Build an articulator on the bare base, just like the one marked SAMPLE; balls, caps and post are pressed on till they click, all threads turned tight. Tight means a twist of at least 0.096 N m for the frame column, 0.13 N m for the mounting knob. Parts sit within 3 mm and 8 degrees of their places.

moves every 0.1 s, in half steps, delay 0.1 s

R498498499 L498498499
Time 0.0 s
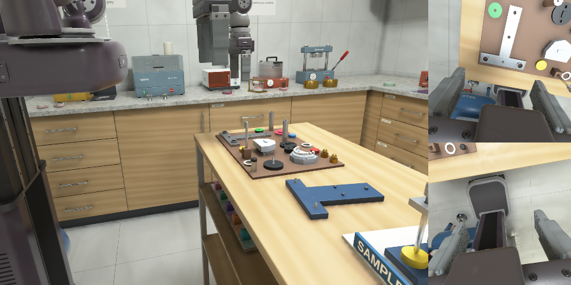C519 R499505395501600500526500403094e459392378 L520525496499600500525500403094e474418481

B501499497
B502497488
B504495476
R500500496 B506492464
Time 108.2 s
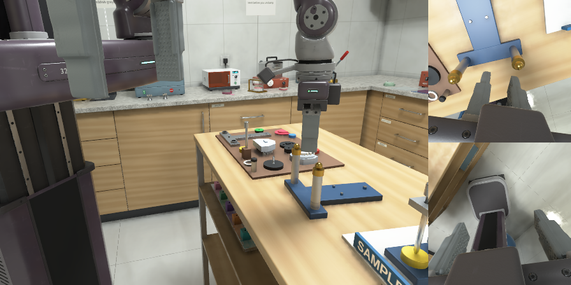C519 R482504317501600500455500410094e441392330 L543546385500600500473500404026e520423395

L487498536500464500500
L487498536500464500503
L487498536500464500500
L489498535500464500500
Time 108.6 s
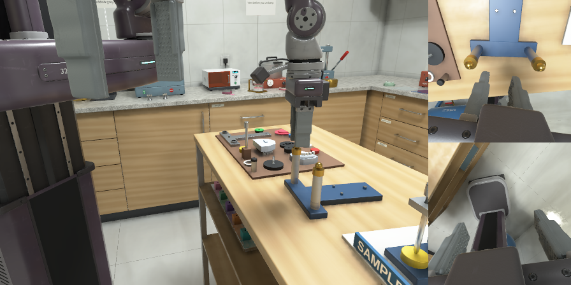C519 R482504317501600500455500410094e441392330 L540546393500600500501500400029e521422400

L488498534500464500500
L487498536500464500500
L487496536502464501500
L488496534502464501504
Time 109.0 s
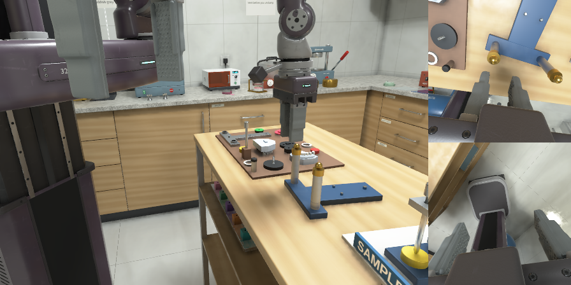C519 R482504317501600500455500410094e441392330 L538546400500600500528500404029e521420405

L487498536500464500500
L488498534500466500500
L487498536500466500500
L487498536500464500500
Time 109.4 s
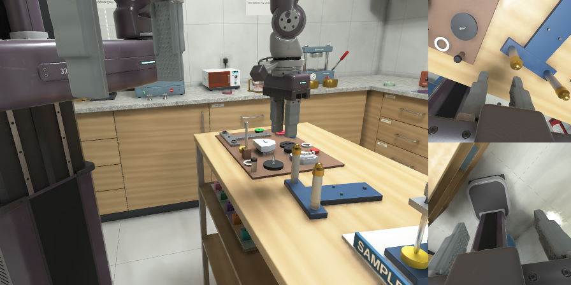C519 R482504317501600500455500410094e441392330 L535545408500600500553500415033e521420411

L488498534500464500500
L488496534500464500503
L488496534500464500500
L488498534500464500500
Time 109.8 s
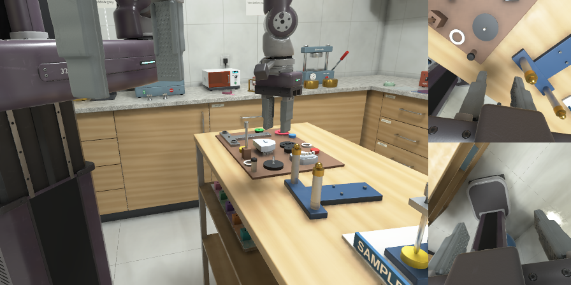C519 R482504317501600500455500410094e441392330 L534545414500600500572500431036e521419415

L487498536500466500500
L485498535500466500500
L485498535500464500500
Re500498500 L485498535500464500504e488500528
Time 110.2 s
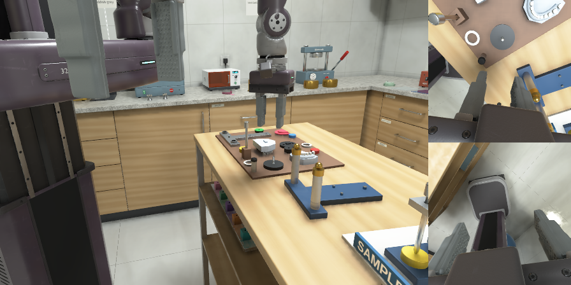C519 R482504317501600500455500410094e441392330 L531545423500600500590500456036e521418423

L486498533500464500500e486502527
Re497500501 L486498533500464500505e484500526
Re500498500 L485498535500464500500e484502526
Re503496499 L485498535500464500500e484500526
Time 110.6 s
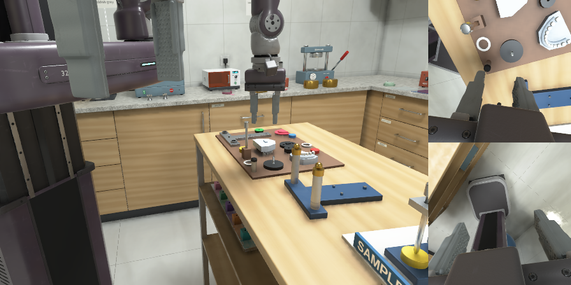C519 R482504317501600500455500410094e441392330 L529545430500600499598500482041e517418429

L485498535502464501500e491498526
Re503496499 L485498535502464501500e489500526
L486500533500464500500e489500526
L488498534501464498503e491498526
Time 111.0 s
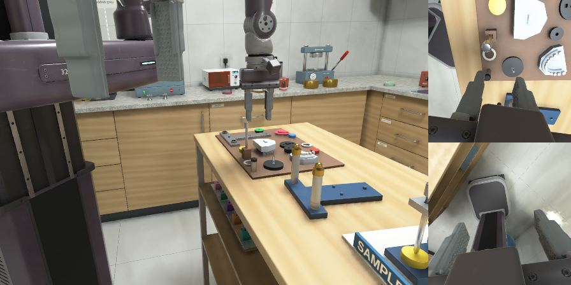C519 R482504317501600500455500410094e442391330 L526545438500600500599500510041e514419435

Re497502503 L488498534501466498500e489500526
L488498534500466500500
L485498535500464500500
L485498535500464500503
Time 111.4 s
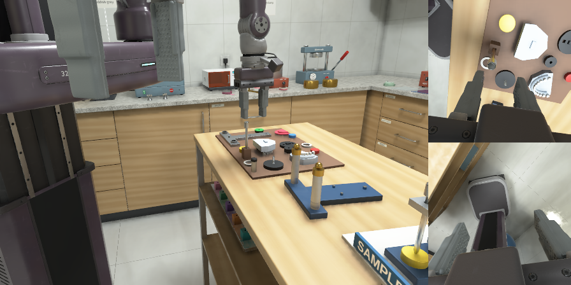C519 R482504317501600500455500410094e441392330 L524544445500600500593500536044e511418441

L486500533502464501500
L488500534502464501500
L486502533500464500500
L486506533500466500500
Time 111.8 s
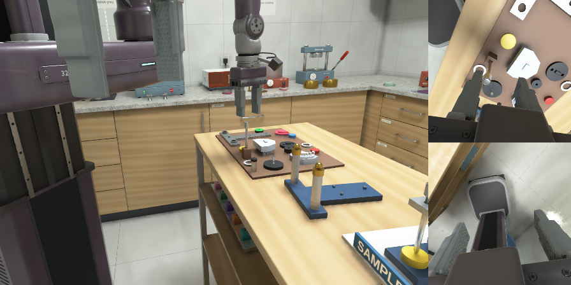C519 R482504317501600500455500410094e441392330 L522545452500600500581500558047e511418446

Re500498500 L488524534500466500500e494526528
Re500498500 L486548531500466500503e500548530
L490570524503474499500e521564537
Re503496499 L493582517503482499500e532578538
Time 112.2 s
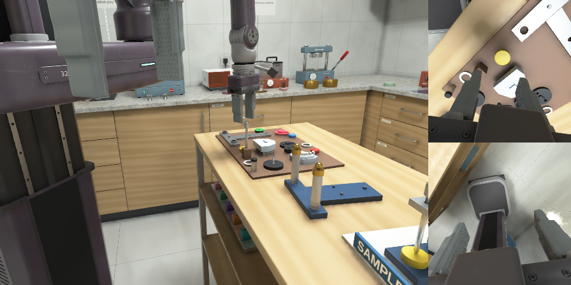C519 R481504317501600500455500410094e441392330 L519555460500600500563500578050e511428454

L493570510500490500500e528568530
L496548505501494498500
L496524500
hold
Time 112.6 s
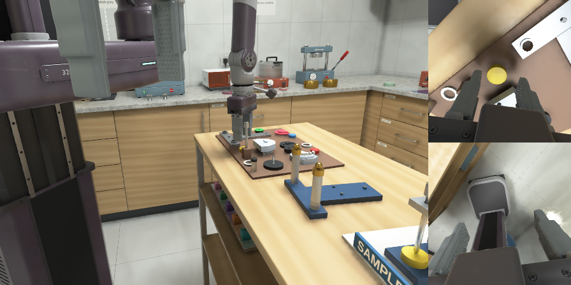C519 R482504317501600500455500410094e442391330 L519566461500600500558500582050e515439459

L497498497
hold
hold
hold
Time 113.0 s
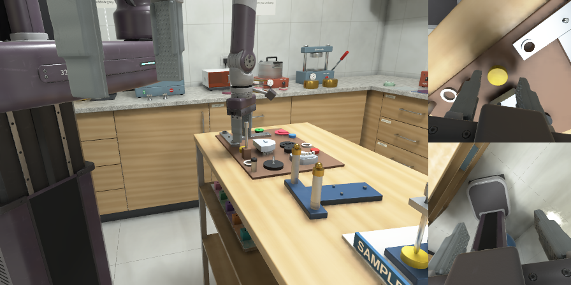C519 R482504317501600500455500410094e442391330 L519566461500600500558500582050e515439459

L502516496
L502536494
L501542494
L499534497500500500500
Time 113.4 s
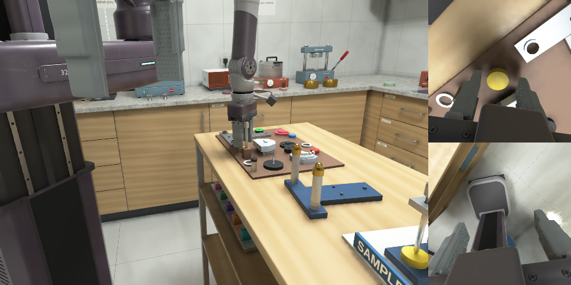C519 R482504317501600500455500410094e442391330 L519573460500600500558500581050e517446459

L498518499
L498504499
hold
hold
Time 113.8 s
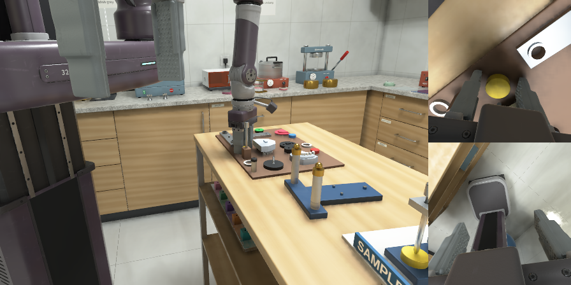C519 R482504317501600500455500410094e442391330 L519576460500600500558500581050e518448460

L498498499500500500460
L498498499500500500460
L498498499500500500460
L498498499500500500490
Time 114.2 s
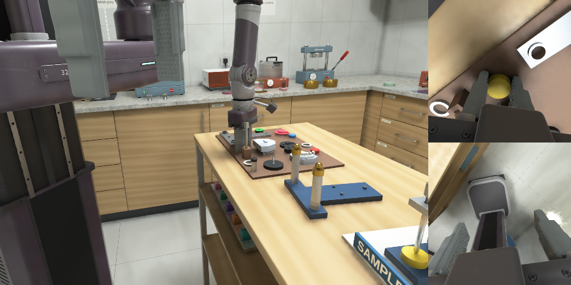C519 R482504317501600500455500410094e442391330 L519576461500600500558500581032e518448460

L498498499500500500490
L498498499500500500490
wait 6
L497498497
hold
hold
hold
L499474497
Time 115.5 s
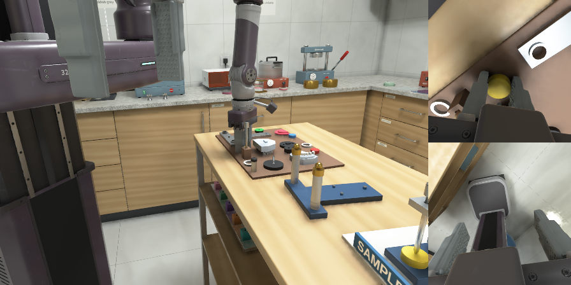C519 R482504317501600500455500410094e442391330 L519576460500600500558500581032e518448460

L502448496500502500500
L504424491500506500500
L509406484500510500500
L517400475500516500500
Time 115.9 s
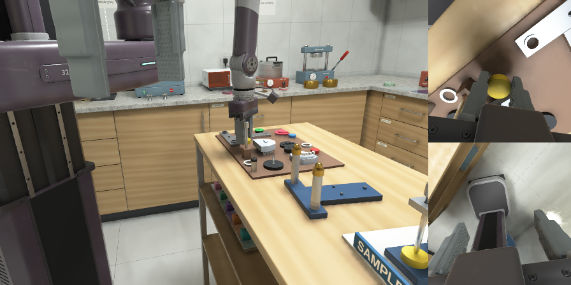C519 R482504317501600500455500410094e442391330 L520563459500600500560499580032e515433455

L525404467499524502500
L535434459499530502500
L543464451499534502500
L545492447499538502500
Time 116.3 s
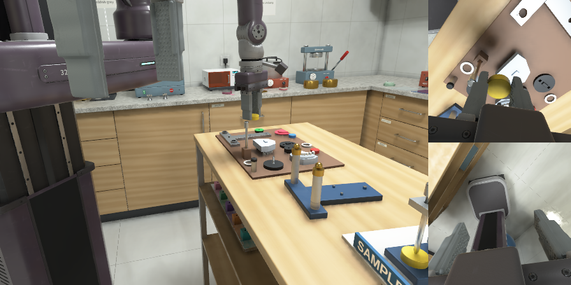C519 R481504317501600500455500410094e442391330 L527546452500600501574499567032e513421444

L545510447498538499500
L544518449498538499500
L544518449498538499500
L545516447498538499500
